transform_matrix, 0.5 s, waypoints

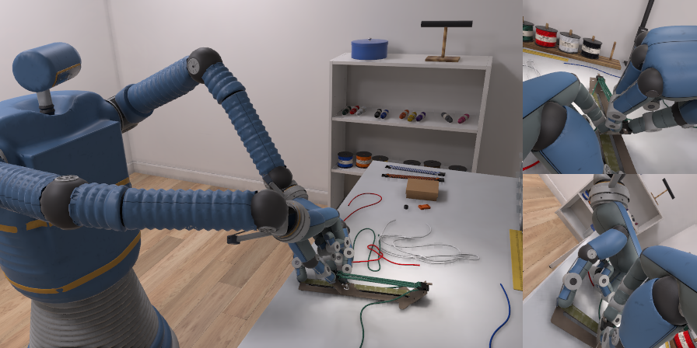R 928 -21 67, 36 18 -91, -7 98 17, 2, tips 22 56 197, 30 96 199, 12 72 101, -19 69 90. L 901 7 28, 22 -70 -68, -97 -23 -7, 50, tips 29 -23 198, 27 -127 200, 11 -72 102, -19 -69 90. Camera 1231 -938 729, -43 82 -39, 89 44 -4
right matrix: -0.929 -0.071 0.363 0.928 -0.005 0.984 0.181 -0.021 -0.370 0.166 -0.914 0.067; gripper: 0.002; thumb: 0.022 0.056 0.197; index: 0.030 0.096 0.199; middle: 0.012 0.072 0.101; ring: -0.019 0.069 0.090
left matrix: 0.109 -0.970 0.218 0.901 -0.673 -0.233 -0.702 0.007 0.732 -0.070 -0.678 0.028; gripper: 0.050; thumb: 0.029 -0.023 0.198; index: 0.027 -0.127 0.200; middle: 0.011 -0.072 0.102; ring: -0.019 -0.069 0.090

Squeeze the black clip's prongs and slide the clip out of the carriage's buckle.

right matrix: -0.928 -0.082 0.363 0.928 -0.044 0.993 0.113 -0.015 -0.370 0.089 -0.925 0.053; gripper: 0.000; thumb: 0.029 0.079 0.190; index: 0.033 0.076 0.192
left matrix: 0.111 -0.971 0.214 0.900 -0.675 -0.232 -0.700 0.007 0.729 -0.067 -0.681 0.021; gripper: 0.035; thumb: 0.027 -0.032 0.197; index: 0.027 -0.120 0.199; middle: 0.011 -0.072 0.101
